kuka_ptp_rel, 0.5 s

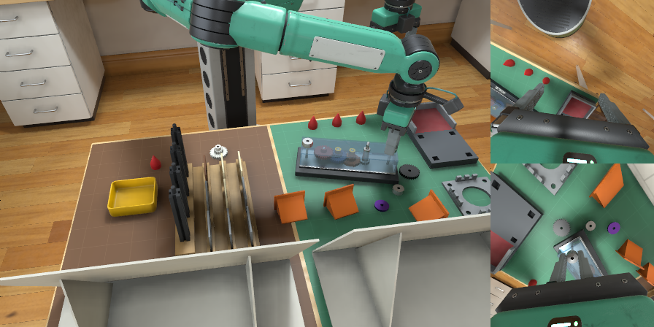R joints 100 1 -109 64 -73 78 25, 672 65 79, 0 0 -100, 56 -83 0, 23. L joints 91 54 -80 126 97 -98 73, 451 218 153, 0 0 -100, 0 100 0, 110. Torso joints 522. Camera 1158 -494 673, -67 29 -68, 43 90 -5

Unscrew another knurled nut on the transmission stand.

R: PTP_REL {A1 -2.28, A2 0.76, A3 4.25, A4 0.28, A5 -4.32, A6 2.63, A7 -59.15}
R: GRIP(0.0)
L: PTP_REL {A1 0.02, A2 0.01, A3 0.01, A4 0.06, A5 0.02, A6 -0.01, A7 0.05}
